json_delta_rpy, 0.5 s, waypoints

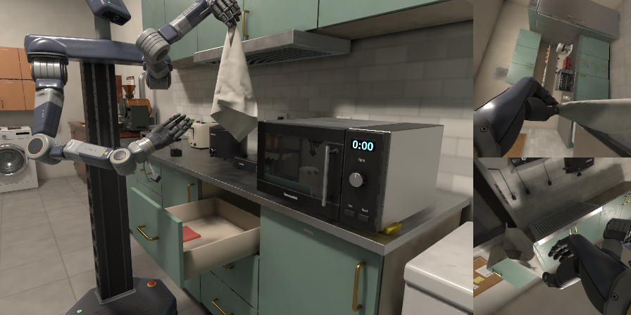R 494 129 1187, 56 56 61, -71 71 0, 36, tips 15 21 125, 21 72 125, 4 73 126, -12 73 122, -27 75 109. L 557 270 1512, 64 20 -74, -59 75 -31, 0, tips 15 -39 126, 20 -51 126, 4 -48 126, -12 -47 122, -28 -49 110. Camera 1411 -347 1271, -78 59 -19, 60 80 0

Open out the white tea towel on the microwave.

{"right": {"position": {"x": 0.2, "y": 0.1, "z": -0.1}, "rotation": {"roll": 0.0, "pitch": 0.1, "yaw": 0.0}, "grip": 0.38, "thumb": {"thumb_x": 0.0, "thumb_y": -0.3, "thumb_z": 0.0}, "index": {"index_x": 0.0, "index_y": -0.1, "index_z": 0.5}, "middle": {"middle_x": 0.0, "middle_y": 0.3, "middle_z": -0.3}, "ring": {"ring_x": 0.0, "ring_y": 0.1, "ring_z": 0.0}}, "left": {"position": {"x": 0.2, "y": 0.3, "z": -0.1}, "grip": 0.01, "thumb": {"thumb_x": 2.4, "thumb_y": -24.8, "thumb_z": -9.9}, "index": {"index_x": -0.8, "index_y": 12.9, "index_z": -4.5}, "middle": {"middle_x": 0.7, "middle_y": 7.4, "middle_z": -3.9}, "little": {"little_x": 0.1, "little_y": 0.0, "little_z": 0.0}}}
